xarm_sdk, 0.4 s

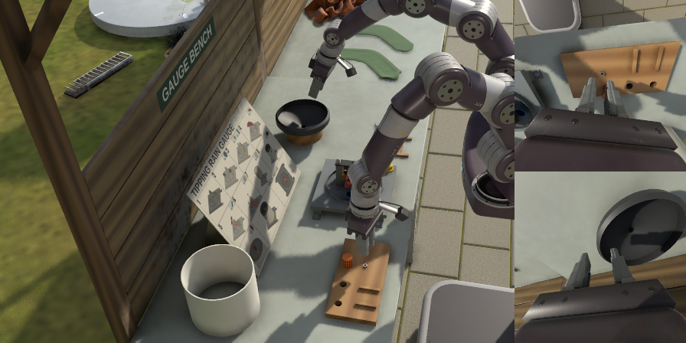R 617 -261 125, 33 -5 -94, 15 99 0, 39. L 358 343 87, 0 0 -100, 28 96 0, 20. Base. Camera 173 1443 1274, 29 -71 -64, -95 -29 -11
right.set_servo_cartesian([616.6, -260.9, 125.0, 179.9, 19.6, 171.4])
right.set_gripper_position(351)
left.set_servo_cartesian([358.3, 343.3, 87.0, -179.8, -0.2, 163.9])
left.set_gripper_position(180)
base.move(0.0, 0.0, 0.0)

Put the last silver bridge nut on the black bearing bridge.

right.set_servo_cartesian([616.6, -261.1, 125.0, 179.9, 19.6, 171.3])
left.set_servo_cartesian([357.8, 347.0, 74.2, -179.9, -0.6, 164.2])
base.move(0.1, 0.0, 0.0)
